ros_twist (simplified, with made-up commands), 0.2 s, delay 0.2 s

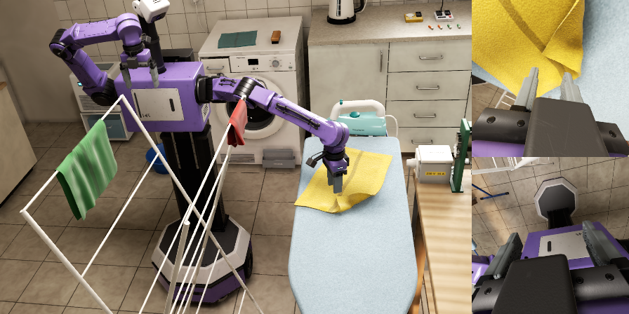R 283 30 1279, 0 0 -100, 0 -100 0, 94. L 438 706 956, -1 0 -100, 91 41 -1, 36. Camera 1804 747 2028, -80 -22 -56, -18 98 -12

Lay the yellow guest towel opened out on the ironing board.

right_twist: {linear: {x: 0.000, y: 0.000, z: 0.000}, angular: {x: 0.00, y: 0.00, z: 0.00}}
right_gripper: {position: 0.094}
left_twist: {linear: {x: -0.030, y: 0.008, z: -0.004}, angular: {x: -0.01, y: 0.00, z: 0.35}}
left_gripper: {position: 0.036}
